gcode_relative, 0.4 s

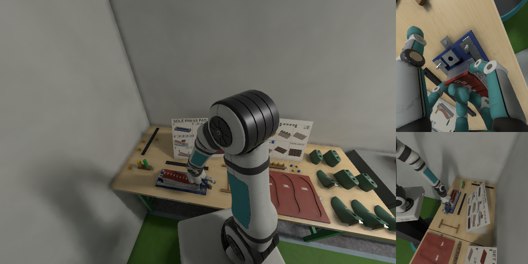R 398 88 863, 19 -7 -98, 38 92 0, 81, tips 0 -108 138, 35 -10 147, -9 -13 117, 13 -18 90, -33 -11 147. Base. Camera 21 169 1634, 70 -16 -69, -23 -97 0

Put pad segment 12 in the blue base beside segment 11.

G91 G1 X0.0 Y-0.1 Z-5.6 A0.0 B0.0 C0.0 S81.1
